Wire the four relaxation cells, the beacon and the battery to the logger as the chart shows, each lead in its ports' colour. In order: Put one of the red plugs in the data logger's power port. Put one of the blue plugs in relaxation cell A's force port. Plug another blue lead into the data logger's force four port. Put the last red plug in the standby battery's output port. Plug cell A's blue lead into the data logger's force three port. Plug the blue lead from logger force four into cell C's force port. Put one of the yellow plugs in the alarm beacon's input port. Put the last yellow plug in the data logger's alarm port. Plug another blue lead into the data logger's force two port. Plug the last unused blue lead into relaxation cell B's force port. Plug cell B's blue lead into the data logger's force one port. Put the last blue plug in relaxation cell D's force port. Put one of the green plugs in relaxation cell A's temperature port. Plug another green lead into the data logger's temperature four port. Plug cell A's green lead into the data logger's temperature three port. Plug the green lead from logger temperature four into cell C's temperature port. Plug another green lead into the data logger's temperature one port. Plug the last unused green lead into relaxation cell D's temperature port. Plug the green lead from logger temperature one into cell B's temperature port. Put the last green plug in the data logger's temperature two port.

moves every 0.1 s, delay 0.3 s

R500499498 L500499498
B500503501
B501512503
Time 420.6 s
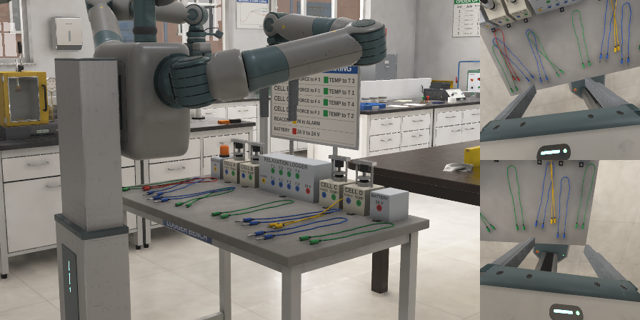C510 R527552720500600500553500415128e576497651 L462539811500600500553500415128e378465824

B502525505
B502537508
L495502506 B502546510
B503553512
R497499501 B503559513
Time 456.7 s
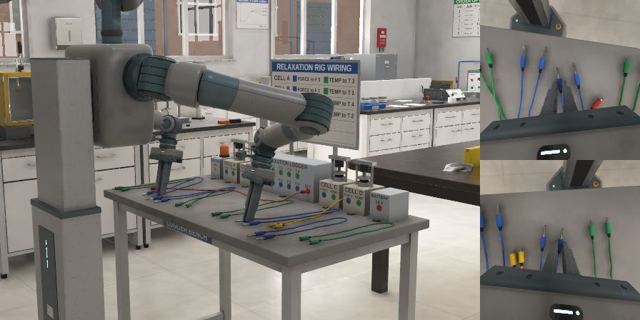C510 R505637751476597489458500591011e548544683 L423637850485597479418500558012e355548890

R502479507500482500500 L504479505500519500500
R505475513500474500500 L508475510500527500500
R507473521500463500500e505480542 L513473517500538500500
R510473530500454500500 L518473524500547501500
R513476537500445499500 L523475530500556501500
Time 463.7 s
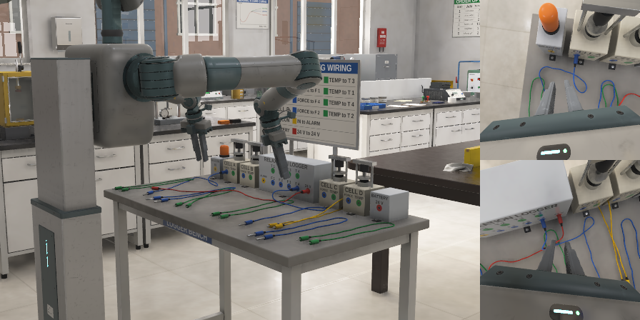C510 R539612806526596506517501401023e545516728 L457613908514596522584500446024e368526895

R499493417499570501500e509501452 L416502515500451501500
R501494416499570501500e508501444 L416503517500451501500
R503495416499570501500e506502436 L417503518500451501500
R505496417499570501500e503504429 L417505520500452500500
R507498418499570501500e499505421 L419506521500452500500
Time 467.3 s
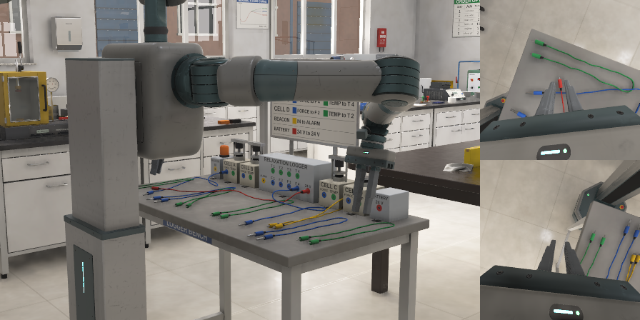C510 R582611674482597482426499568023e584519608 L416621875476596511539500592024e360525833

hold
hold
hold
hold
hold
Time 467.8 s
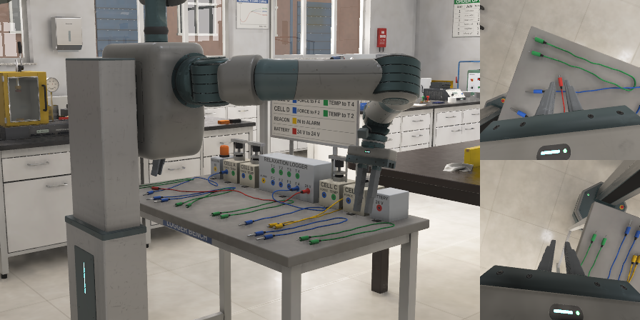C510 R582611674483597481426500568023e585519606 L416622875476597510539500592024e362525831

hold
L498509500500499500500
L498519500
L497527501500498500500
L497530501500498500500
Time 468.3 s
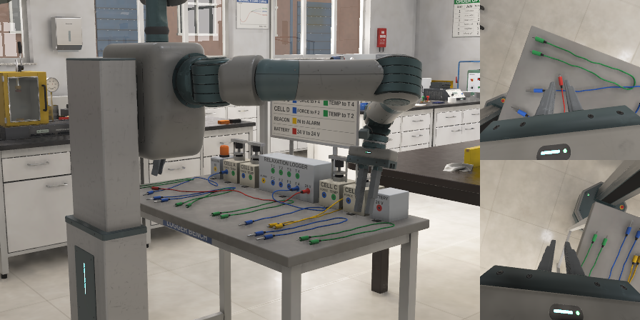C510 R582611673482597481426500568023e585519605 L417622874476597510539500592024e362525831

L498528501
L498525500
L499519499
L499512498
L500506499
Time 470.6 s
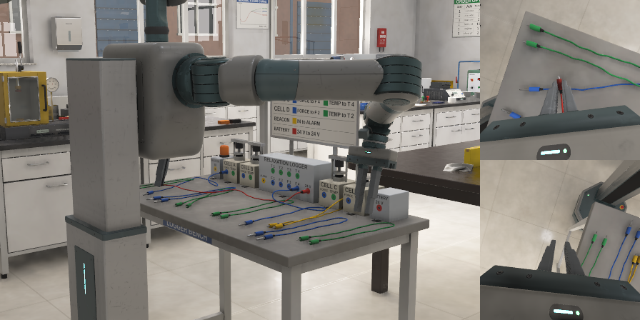C510 R582611673482597481426500568023e585519605 L420632871477597510541500591012e366528833

L558485451500520500500e538499514
L564486446500522500500
L569488443499524500500
L572489440499525500500
L573490439499526500500
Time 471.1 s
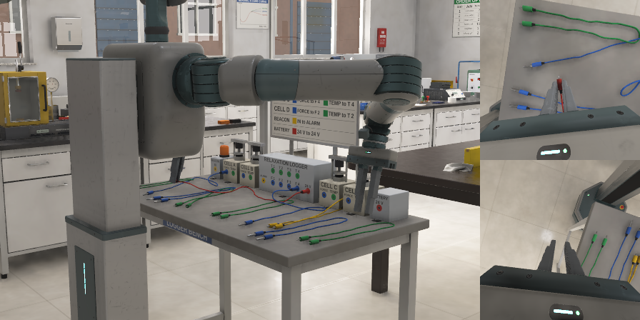C510 R582611673482597481426500568023e585519606 L438626857479597515558500581012e374528836

L574492438500527500500e579506510
L574493438500527500500
L575494438500527500500
L575494438499527500500
L575495439499528499500e588506488
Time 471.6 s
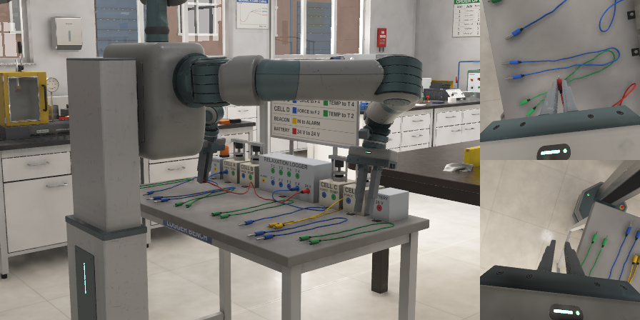C510 R582611673482597481426500568023e585519606 L467622834485597521582500557012e399530842

L575497439500528499500e587504483
L575497439500528499500e588502476
L576498439500527499500
L576499439499527500500
L576500440499527499500
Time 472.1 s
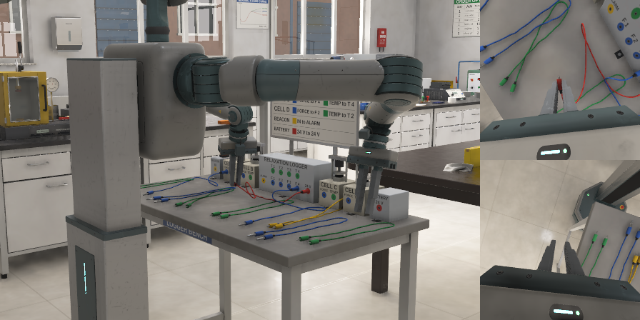C510 R582611673482597481426500568023e585519605 L494620812493597525597501525012e434532840

L576500441500528499500
L576501442500528499500
L577501442500528499500
L578502443500527499500
L578503444499527498500
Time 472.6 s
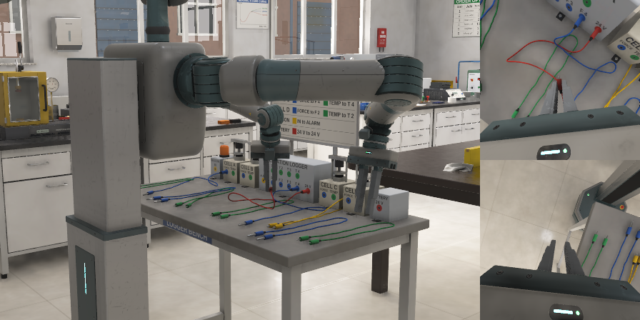C510 R582611673482597481426500568023e585518605 L528620785503597526599501484012e467534826

L578505446499526498500
L576506450499524498500
L572506455500522498500
L567507461500520498500
L561507468500517498500
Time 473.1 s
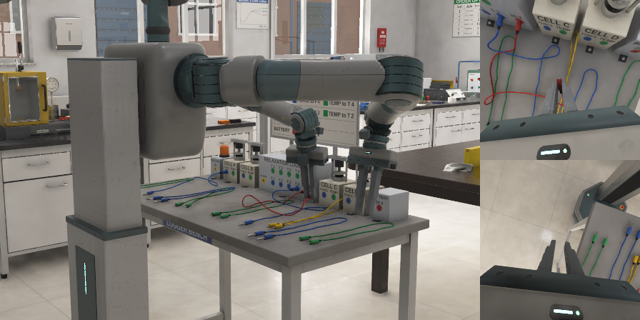C510 R582611673482597482426499568023e585518605 L560622763512597522586501449012e492535805

L556508475500515498500
L549508484500512499500
L543508492500510499500
L535506501500507498500
L527505507
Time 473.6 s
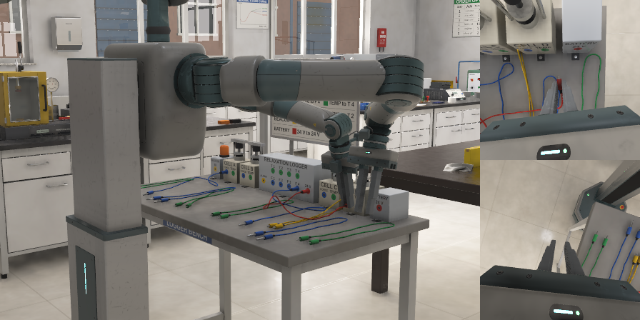C510 R582611673482597482426499568023e585518605 L587625747518597517569500427012e506538782

L518503509500502499500
L511501509
L506499506
hold
hold
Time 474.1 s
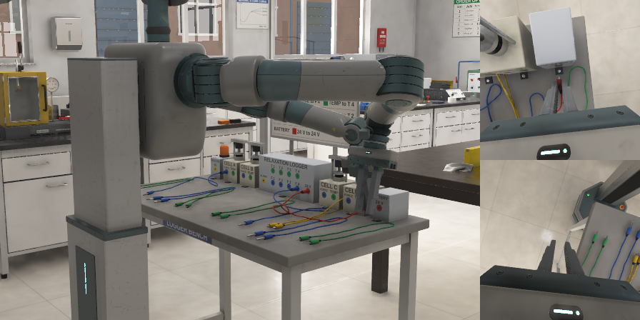C510 R582611673482597482426499568023e585518606 L601628745520597515561500421012e511541768

L498499501501500499500
hold
hold
L498498500
hold
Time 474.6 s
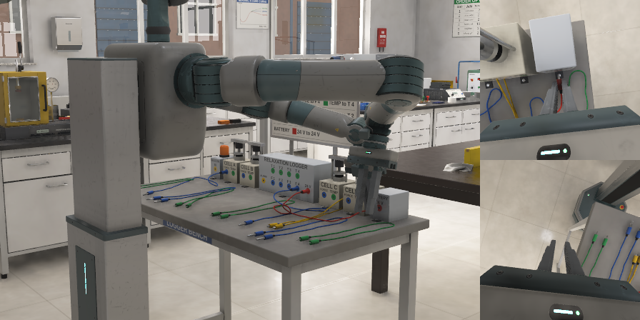C510 R582611673482597482426499568023e585518606 L603628747520597516561500421012e512542766

L501498502
L505498505
L508498507
L508499508
L507499507
L506499507
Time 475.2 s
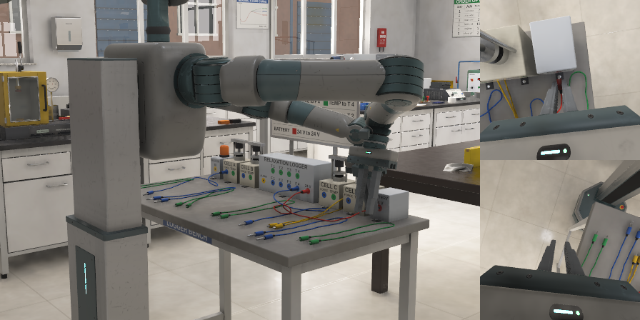C510 R582611673482597482426499568023e585518605 L605628748520597516561500421012e512542765

L507499507
L509499509
L509499509
L508499508
L504499505
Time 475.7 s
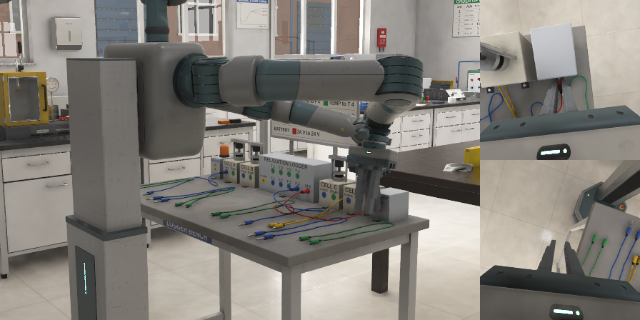C510 R582611673483597482426500568023e585518606 L607628749519597515561500421012e513543760

L500499502
L498499501
hold
hold
L498499500
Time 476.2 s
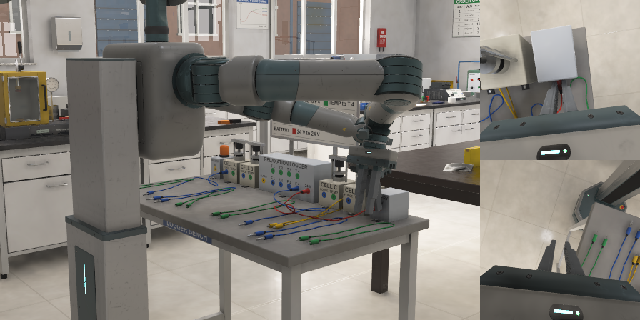C510 R582611673482597482426499568023e585518606 L608628750519597516561501421012e514543757

hold
hold
R498499501 L498499501499500500512
R497499502 L498498501
R495499504 L497496500
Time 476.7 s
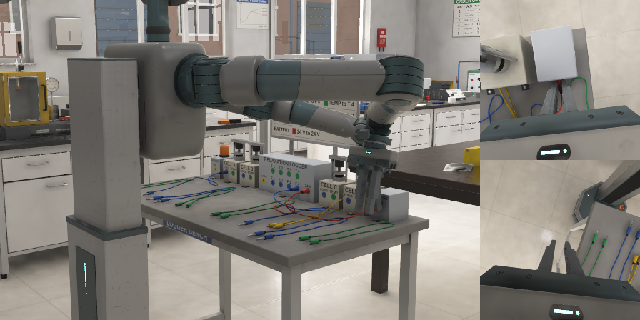C510 R582611673482597482426499568023e585518606 L608628750520597516561500421012e513542760

R492499505 L496493499
R490499508 L493487498
R487499510 L490482496500499500500
R485500513 L484477496500496500500
R483500515 L476474496500493500500
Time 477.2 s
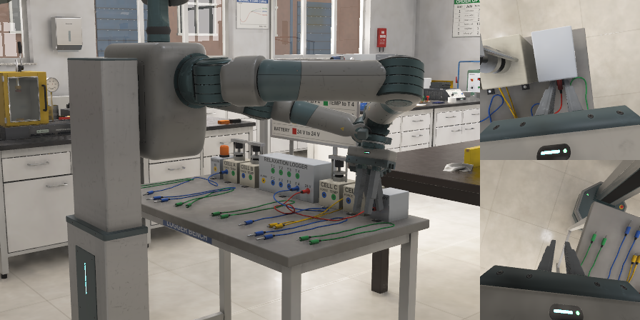C510 R581611674482597482426499568023e586518606 L607627750520597515561500421024e513542761

R480500517500501500500 L465475499500489500500
R478500519 L455477504500485500500
R474500522 L444482510500481500500
R473501524500501500500 L435486517500477500500
R470501527 L427491525500473501500
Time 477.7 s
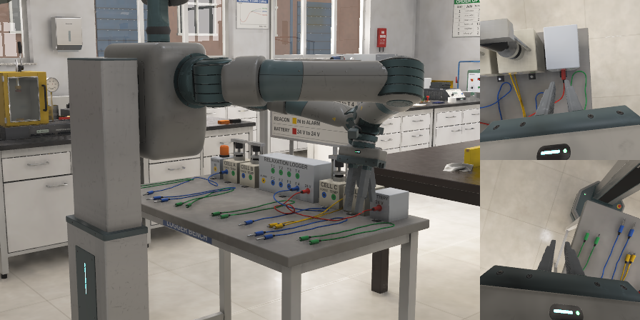C510 R575612680482597482427500568023e587519611 L600618748519597517568500426024e511536771

R469501528500501500500e507501534 L421493531499469501500
R468501528e507501536 L416496536499464501500
R468502528500501500500e506501538 L413498540499460501500
R467502529 L412500543500458501500
R468502529500501500500 L412500544500456501500
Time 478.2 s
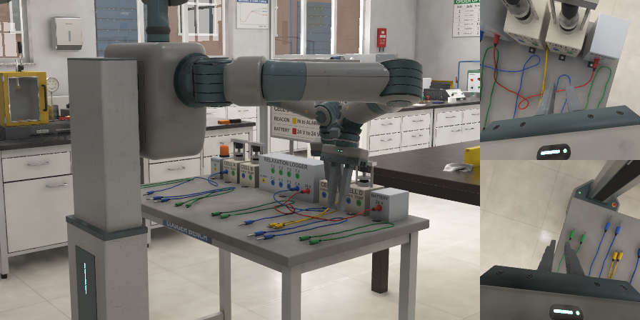C510 R564612690482597482427500569023e589520622 L573614757513596523589499453024e502530792

R468502529 L413501545500455502500
R468502528500501500500 L413502546499454502500
R467503529 L414503548499454502500
R467503529 L414504549500454501500
R467503529500501500500 L415504549500455501500
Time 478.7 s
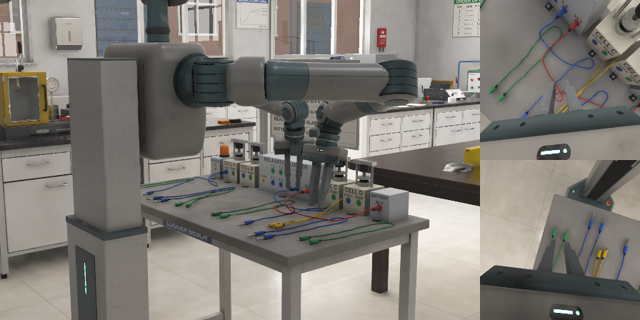C510 R553613700482597481428500569023e591521637 L543614772501597526600498504024e484531814

R468503528e496505541 L415504549500455501500
R468503528 L415504550500455501500
R468503528501501500500 L416504550500455501500
R468504528 L417504550500455501500
R468504528501501500500 L418504550500455501500
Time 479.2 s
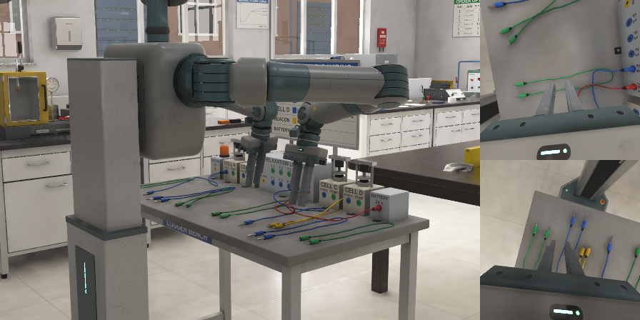C510 R539615713482597481429500570023e590524653 L506616793484597519575499566024e456534832

R468505528500501500500 L419504550500455501500e403494510
R468506528 L419505550500455501500e403491503
R469506527500501500500 L419506551500455501500e405489496
R470507527 L420506551500455501500
R471507526 L422506550500456501500
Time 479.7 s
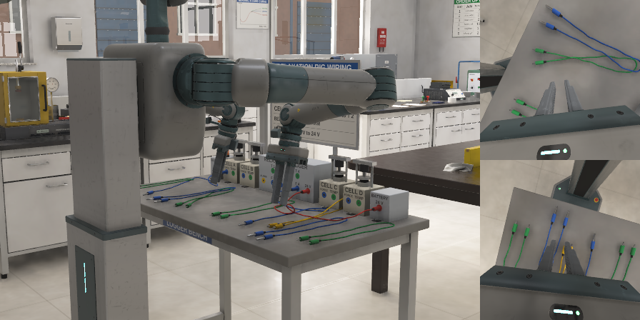C510 R527617725482597482430500571023e587527669 L473618814476597505521500598024e417535842

R472508525501501501500 L425506549501457501500
R474508522 L430506546501459500500
R476508520 L435505543501461500500
R479508518 L442506538501465500500
R482508516500501500500e486506524 L448506534501469500500
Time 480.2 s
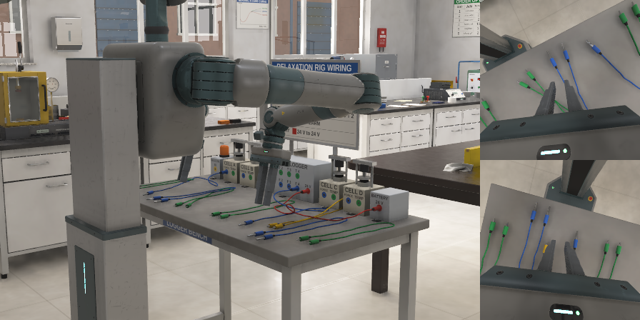C510 R515620736482597482430500572023e581531685 L442621835476597489461501592024e380530838

R485509513 L456506530501473501500
R488509510 L462506526501477501500
R491509507 L470507520501481500500
R494508504 L476507515501485500500
R496507502 L484506510501489500500
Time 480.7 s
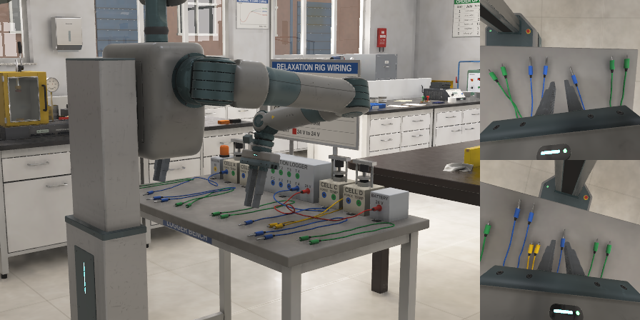C510 R507624743481596482431500572023e575534695 L421624850484597480424501565024e361527830

L490505506500493500500
hold
R500501499
hold
L499499499
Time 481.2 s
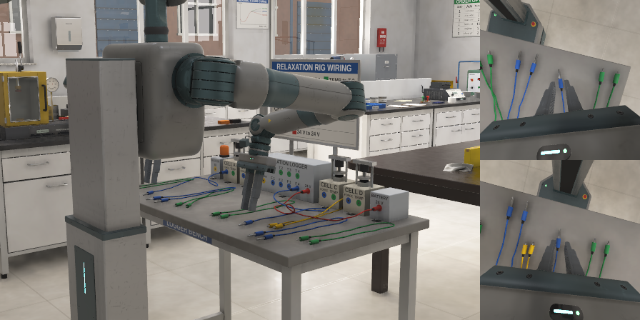C510 R505627745481596482431500573023e573536698 L413627855487597477413500550024e356526828

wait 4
R500499498 L501498498
hold
hold
R500499498
hold
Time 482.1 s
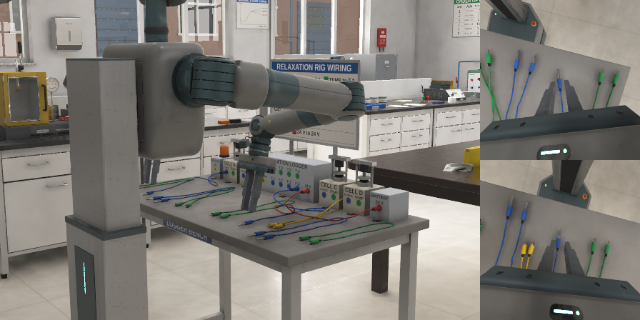C510 R505627745481596482431500573023e573537698 L412627856488597477413501549024e356526828

hold
R501509498501499500500 L501508499
R501518497501498500500 L502518499500501500500
R501525497500498500500 L502524499
R501525499 L502524499
R500519499 L500519499
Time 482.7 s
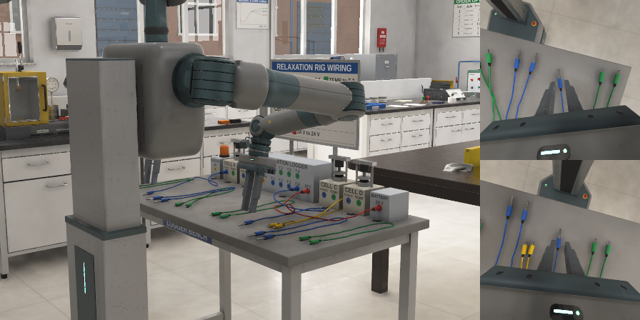C510 R505628745481597482431500572023e573537697 L413628856488597477413501549024e357526828

R499512499 L500512498501500500500
hold
hold
R500501498 L500499499
R500500499500500500477 L500499499500500500477
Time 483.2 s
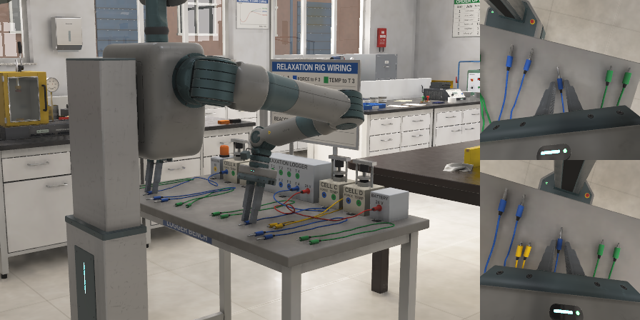C510 R505637744481596481430500571023e572543697 L413637856487596477413500550024e360529830

hold
R500499499
hold
hold
hold
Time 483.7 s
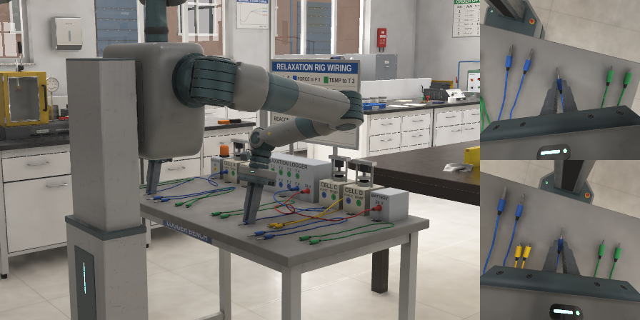C510 R505637744481596481430500571011e572543698 L413637856487597477413500550012e360529830

R500497499 L500496499
R500494499501499500500 L501492499500501500500
R501489499501496500500 L505485498500505500500
R503484500500491500500 L511479495500510500500
R508479501500484500500 L521474492500519500500
R513475504500476500500 L531472490500528500500e518497510
R521473507500467500500 L545473487500539500500
R529473511500459500500 L556475485500548500500
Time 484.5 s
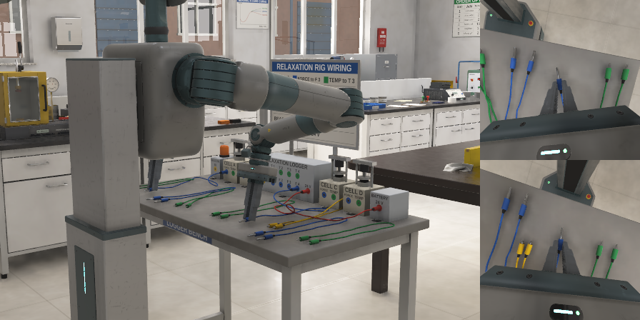C510 R506634744482597481426500567011e572541698 L415633855486597478417500556012e360528830

R536475514500451500500 L566478482500558501500
R542479516500445499500 L572481481500565500500
R545483518500441499500 L575485480500569500500
R546487520500439499500e493478512 L577489480500570500500
R546491523499438499500 L577493479500571500500e566505513
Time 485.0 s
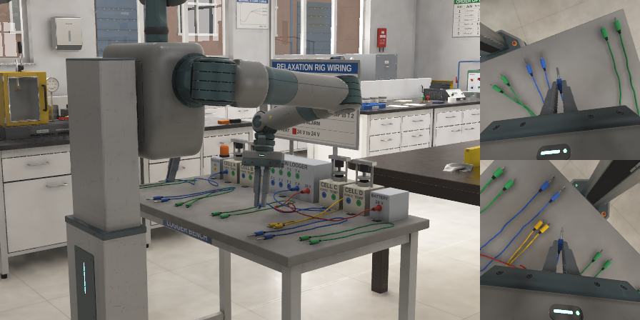C510 R516624749494597475402499521011e571532702 L435623850476597490464500593012e371528835

R545494525500438499500 L578495479500571500500e564502510
R544498528500438499500 L578498478500572499500e562503506
R542501531500438500500 L579500477500572499500e556501504
R539504534500438500500 L579502477500572499500
R536506537500438500500 L578503476500572499500
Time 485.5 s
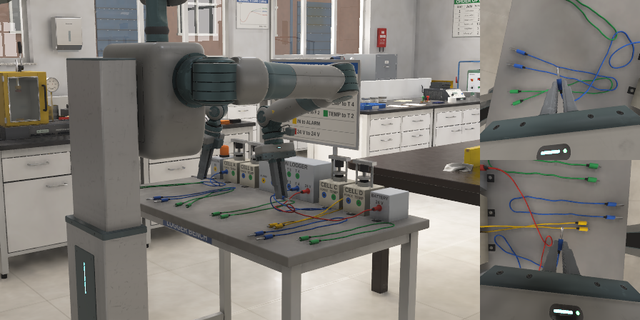C510 R534620758515597479419500441011e569524706 L466620843479597515558500582012e397531841

R532508540501438499500 L577506476500571500500
R529510542501440499500 L577507476501570499500
R525511542501444499500 L575509478501565499500
R522511540501450500500 L571510480500559499500e543502493
R519510537501457500500 L564511484500549499500e541502492
